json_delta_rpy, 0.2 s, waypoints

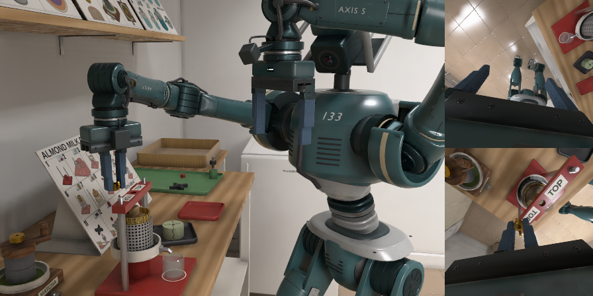R 592 -71 240, 0 1 -100, -99 -17 0, 16. L 376 182 362, 0 0 -100, 0 -100 0, 110. Base. Camera 843 736 491, -52 -83 -21, -85 53 0

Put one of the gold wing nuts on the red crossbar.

{"right": {"position": {"x": -0.4, "y": 2.2, "z": -0.4}, "grip": 0.10}, "left": {"position": {"x": 0.0, "y": 0.3, "z": 0.2}}}
